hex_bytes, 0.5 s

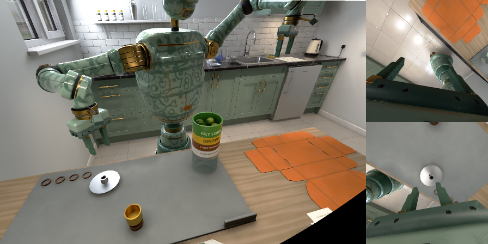R -291 355 442, 4 100 -2, -49 0 -87, 44. L 497 133 885, 0 100 0, -76 0 -64, 110. Base. Camera 1366, -1 51 86, 100 2 0

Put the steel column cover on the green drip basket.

7178A8CA77F47BF7FC997800800800800800800000800800800
